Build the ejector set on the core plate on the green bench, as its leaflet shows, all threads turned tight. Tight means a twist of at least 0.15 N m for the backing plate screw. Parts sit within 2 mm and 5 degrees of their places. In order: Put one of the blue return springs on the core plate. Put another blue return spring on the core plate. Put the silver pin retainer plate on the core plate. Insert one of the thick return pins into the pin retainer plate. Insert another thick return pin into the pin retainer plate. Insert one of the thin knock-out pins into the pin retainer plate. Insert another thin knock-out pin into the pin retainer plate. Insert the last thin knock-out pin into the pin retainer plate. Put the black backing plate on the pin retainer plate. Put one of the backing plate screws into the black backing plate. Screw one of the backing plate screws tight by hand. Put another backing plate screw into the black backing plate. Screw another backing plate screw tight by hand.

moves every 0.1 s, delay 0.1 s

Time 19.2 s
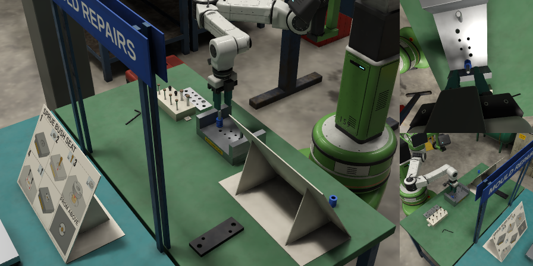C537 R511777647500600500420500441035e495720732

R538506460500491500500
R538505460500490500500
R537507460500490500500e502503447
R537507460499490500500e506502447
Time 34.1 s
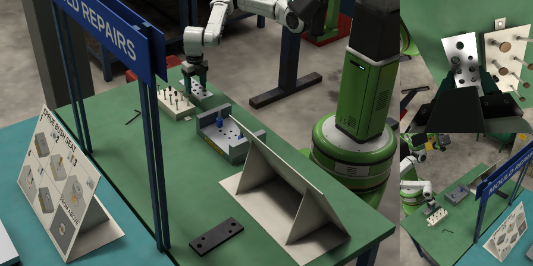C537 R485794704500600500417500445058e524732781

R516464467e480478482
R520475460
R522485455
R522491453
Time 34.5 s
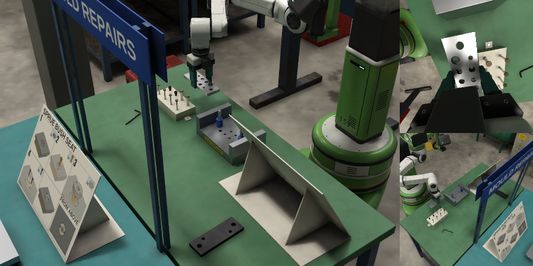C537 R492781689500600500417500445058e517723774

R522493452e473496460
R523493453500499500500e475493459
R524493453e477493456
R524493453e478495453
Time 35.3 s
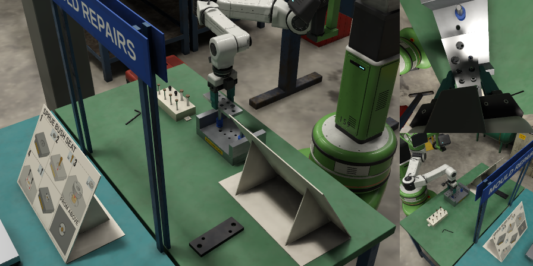C537 R511778648500600500417500444058e496719736

R514500470e495501467
R509508482e498506479
R504507492e499505492
R502506498e500504497
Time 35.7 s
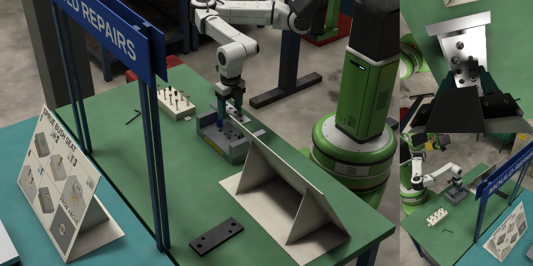C537 R516779637500600500417500444058e494720721

R500501500
hold
hold
R500502501
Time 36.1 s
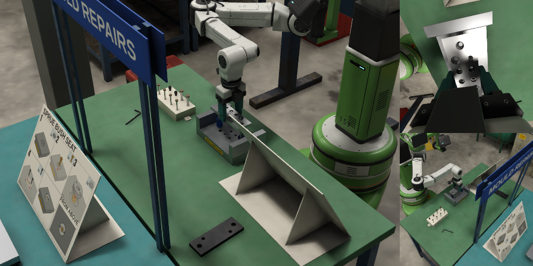C537 R516782637500600500417500444058e494721720

R500507501
R500509501
R500509501
R500514500
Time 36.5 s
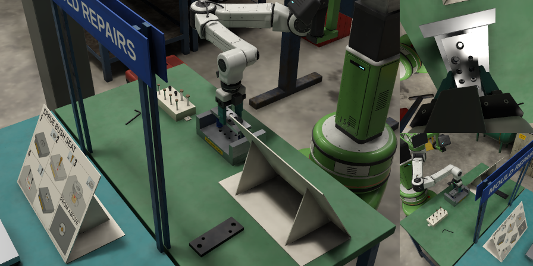C537 R516786637500600500417500444058e494724720

R500518500
R500514500
R501507501
R501502501
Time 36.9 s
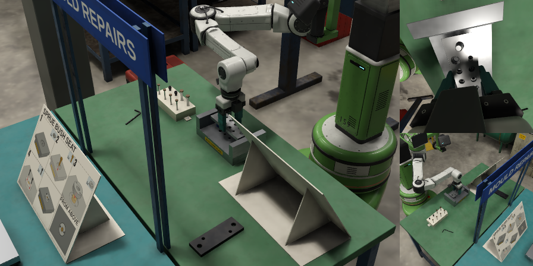C537 R516793637500600500417500444058e494729720

R500499500
hold
hold
R500500500500500500510
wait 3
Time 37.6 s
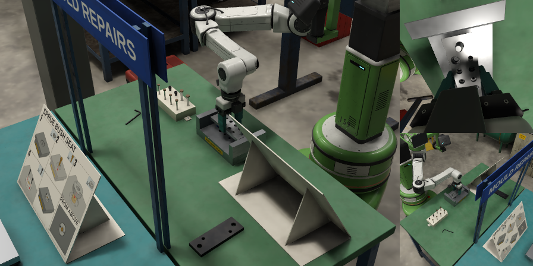C537 R516794637500600500417500444058e494730720

hold
hold
hold
hold
R501498500
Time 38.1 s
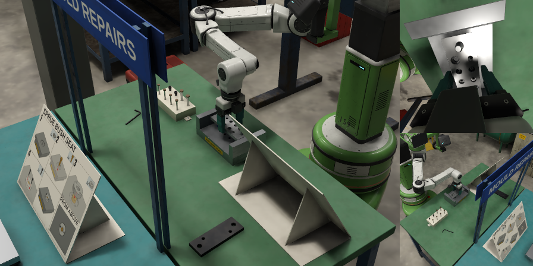C537 R516794637500600500417500444068e494730720

R500491500
R499482501
R496471506
R491466512500500500460
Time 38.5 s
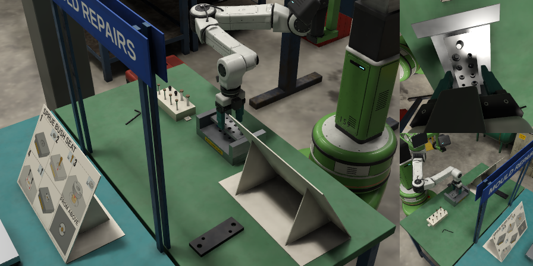C537 R516788637500600500417500444068e494727720

R481476523500500500460e504480528
R472491533500500500460
R467500539500500500462
R466503540
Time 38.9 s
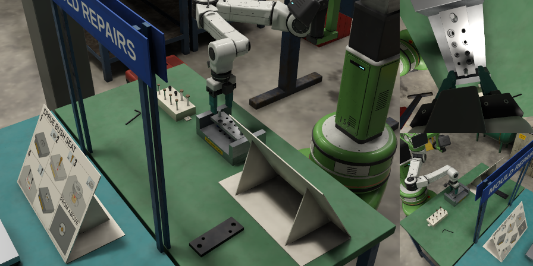C537 R507780649500600499417500444050e495721732

R466505540e513502541
R467505540
R466505540
R466505540
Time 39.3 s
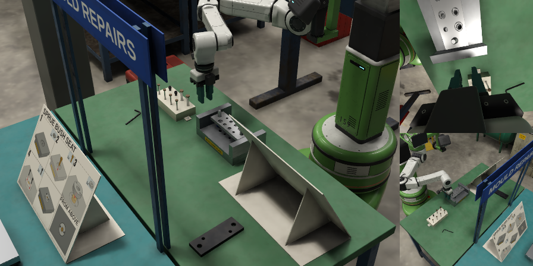C537 R492782666500600499417500444026e501722750

R468505538e515500528
R471507534
R479511524
R489515514
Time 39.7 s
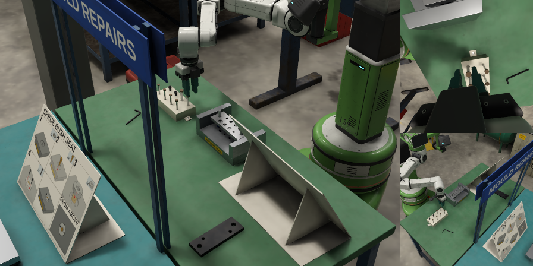C537 R479785682500600500417500444026e508724762

R496514505
R499509501
R500504500
hold
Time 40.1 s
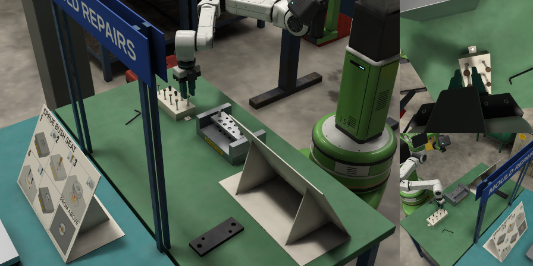C537 R477790684500600500417500444026e509727764

hold
R500500500
hold
hold
R500500500500500500474
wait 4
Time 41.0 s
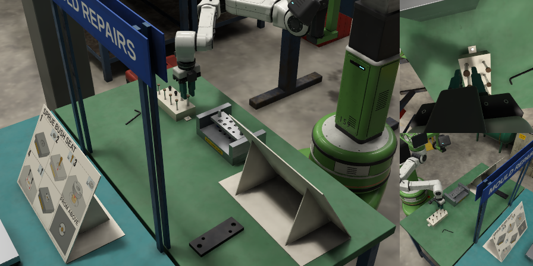C537 R477791684500600500417500444020e509728764

hold
R501498500
R501492500
R500484500
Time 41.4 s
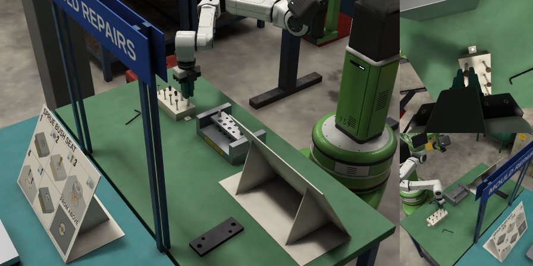C537 R477790684500600500417500444015e509728764

R500476500
R501469499500500499500
R506464492e497477494
R512463483e494475488
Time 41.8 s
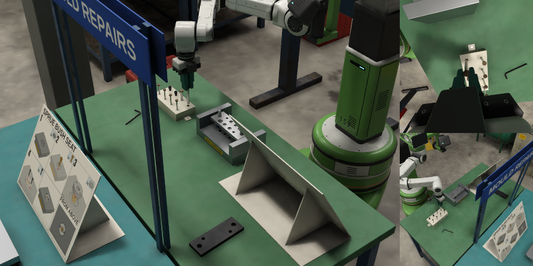C537 R478779684500600500417500444015e509723764

R521473472e490480480
R528484464e487487474
R531490460e485491468
R532492459e485493465
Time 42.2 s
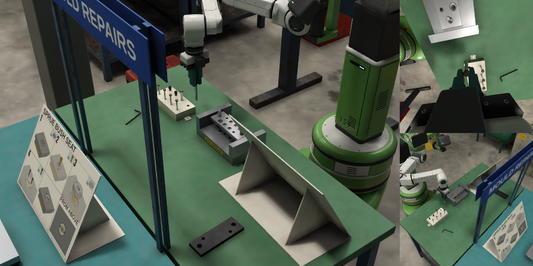C537 R487769670500600500417500444015e505714757

R532494459e486493463
R531493459e488490462
R530494462
R527496466
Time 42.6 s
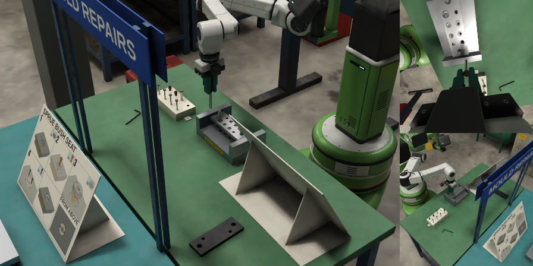C537 R501766653500600500417500444015e499710741

R519504475
R510512486
R504513494
R502509499
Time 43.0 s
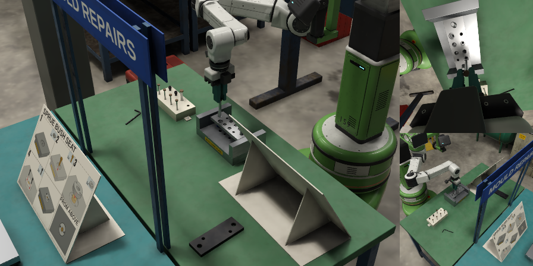C537 R507769643501600500417500444015e496711729

R500504500
hold
R500500500
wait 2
R500504501
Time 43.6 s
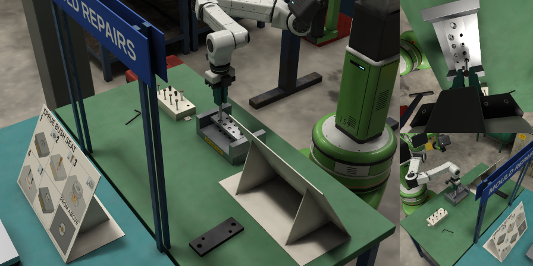C537 R508771643501600500417500444015e496712729

R500509501
R500514500
R500516500e499507500
R501521500e499509499
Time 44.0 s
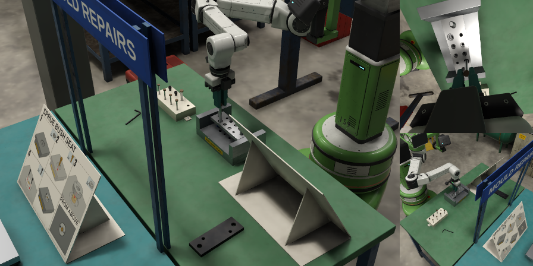C537 R507774643501600500417500444015e495715729

R500525500
R500525500
R500521500
R500518500
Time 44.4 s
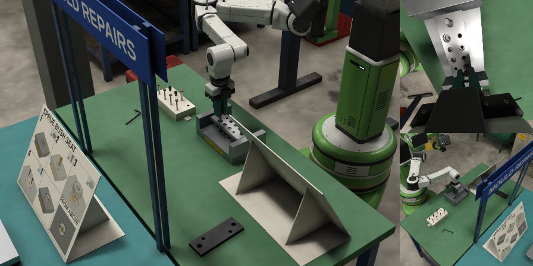C537 R507785643501600500417501444015e495720729

R500514500
R501508500
hold
hold
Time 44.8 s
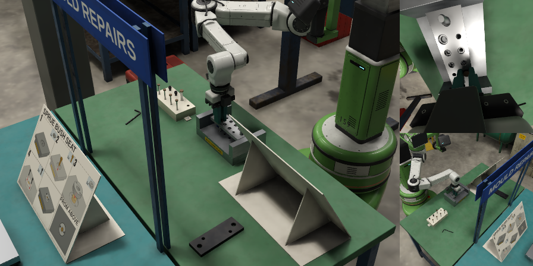C537 R507791643501600500417500444015e495725728

hold
R500500501500500500510
R500500501500500500508
R500500500
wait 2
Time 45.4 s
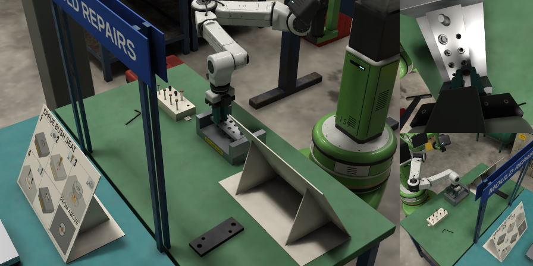C537 R508791643500600500417500444022e495725729

hold
R500495500
R500487500
R497478505e502483504
R491472512
